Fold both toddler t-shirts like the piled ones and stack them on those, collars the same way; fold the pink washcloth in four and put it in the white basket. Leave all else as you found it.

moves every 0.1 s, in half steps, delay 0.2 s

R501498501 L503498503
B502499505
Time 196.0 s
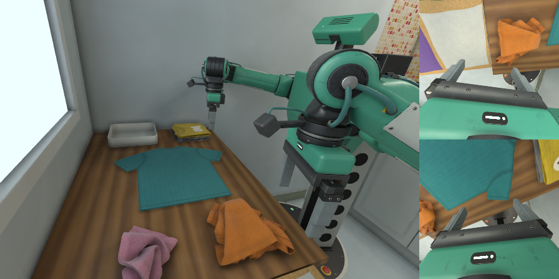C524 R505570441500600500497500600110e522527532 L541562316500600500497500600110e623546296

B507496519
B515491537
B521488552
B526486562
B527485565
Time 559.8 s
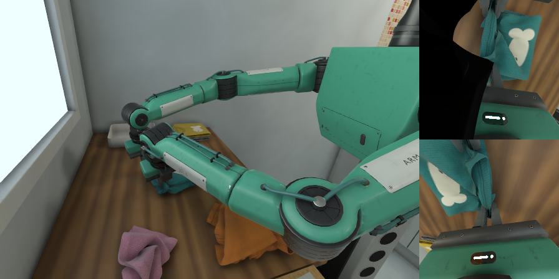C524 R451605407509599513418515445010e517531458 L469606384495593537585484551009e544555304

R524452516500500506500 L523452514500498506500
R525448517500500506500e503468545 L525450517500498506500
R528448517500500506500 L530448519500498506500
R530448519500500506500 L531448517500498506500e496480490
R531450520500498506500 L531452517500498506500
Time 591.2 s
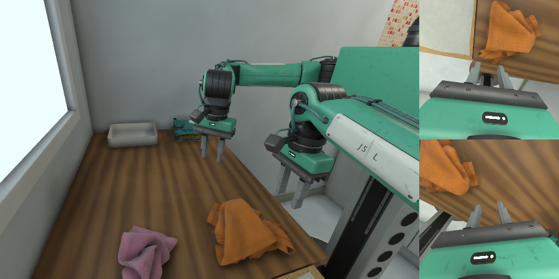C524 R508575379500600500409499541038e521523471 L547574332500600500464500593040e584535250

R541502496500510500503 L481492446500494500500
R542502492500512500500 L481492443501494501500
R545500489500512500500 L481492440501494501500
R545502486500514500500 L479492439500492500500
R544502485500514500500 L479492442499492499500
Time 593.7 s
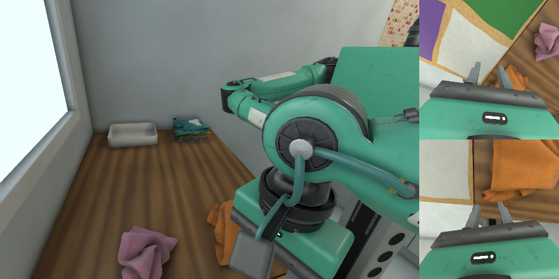C524 R555594333500600500443500582041e526538421 L521571287500600500433500574040e600529239

R503520497 L496498499500494500500
R503516500 L497496500500496500500
R501510501
hold
hold
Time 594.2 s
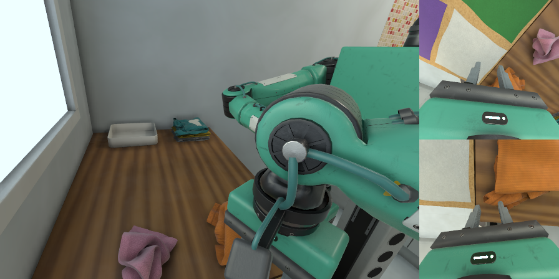C524 R556599332500600500443500582041e527541420 L520570287500600501430500572040e599529239

hold
R500508503500504500500
R499520504500508500500
R499528504500510500500
R500528503499512501500
R500528503499514501500
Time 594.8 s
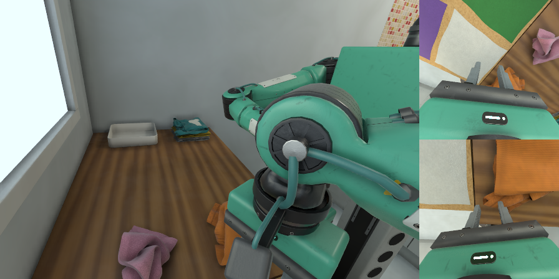C524 R555604332500600500448500586041e528543420 L520570287500600501430500572040e599529239

R500524503500512500500
R500520503504508501500
R501516501506502503500
R501510501504500504500
R501506501504500504500
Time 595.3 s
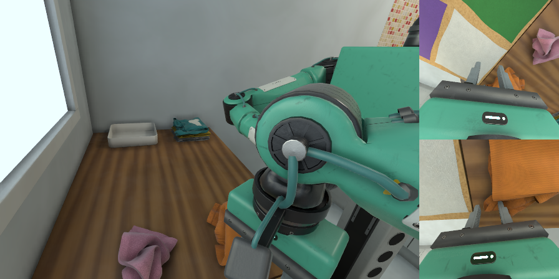C524 R555609332499600502455497589041e529546420 L520570287500600501430500572040e599529239

hold
hold
R503500503
hold
hold
R501498501
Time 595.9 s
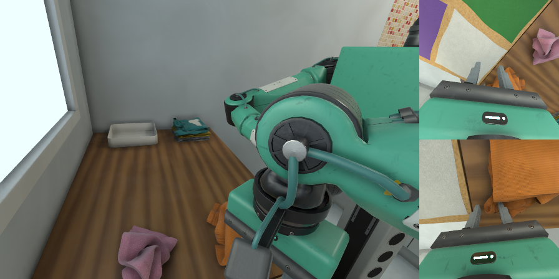C524 R555610332497600504455495589041e530546418 L520570287500600501430500572040e599529239

hold
R501500501
hold
R501500501
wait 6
R501500501
R501502501
hold
R500502503
hold
R500502503
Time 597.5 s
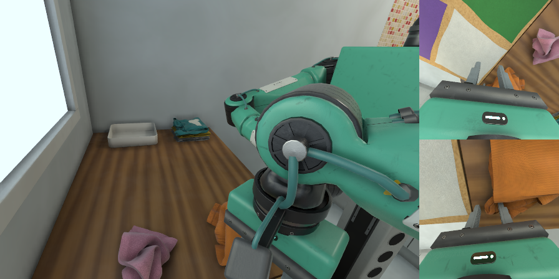C524 R555611332497600505455495589041e530547418 L520570287500600501430500572040e599529239

R501502501
R501502501500500500495
R503502503
hold
R501504501
R501502501499500499494
hold
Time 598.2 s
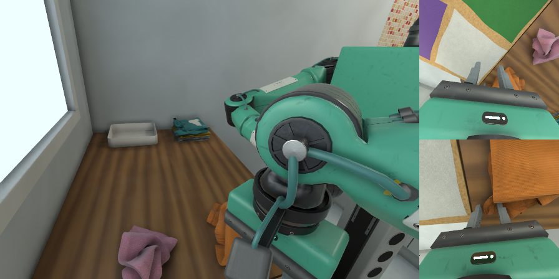C524 R555611332497600505455494589036e530547418 L520570287500600501430500572040e599529239

R501504501499500499497
hold
R501502501500500500495 L501498501
hold
R501504501499500499494
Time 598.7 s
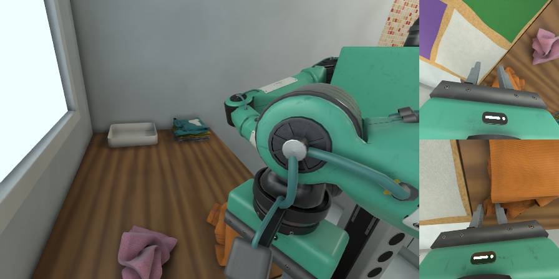C524 R555611332498600505455494589023e530547418 L520570287500600501430500572040e599529239

hold
R503504503497500500493
hold
R503502500500500500496
hold
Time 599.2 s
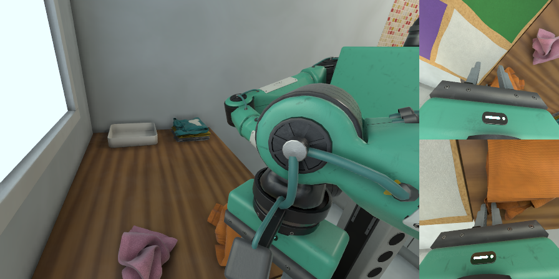C524 R555611332497600504455495589011e530547418 L520570287500600501430500572040e599529239

R503504500
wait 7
R501502501
hold
hold
R501504501
hold
hold
hold
hold
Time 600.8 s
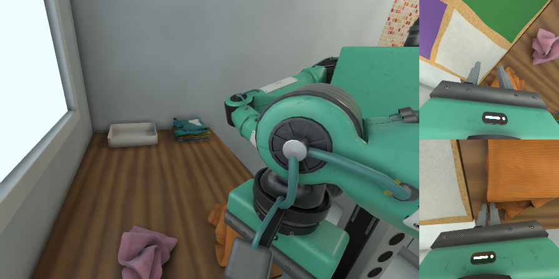C524 R555611332498600505455494589006e530547418 L520570287500600501430500572040e599529239

hold
hold
R501502501
hold
hold
R501504501
hold
hold
hold
hold
hold
R501502501
hold
hold
R501504501
hold
hold
hold
hold
hold
R501502501
hold
hold
hold
R501504501
hold
hold
hold
hold
hold
R501502501
hold
hold
R501504501
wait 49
R501500501 L499498501500498500497
R501496501497500500500 L496498501
R501490501496500499500 L493498501500498500500
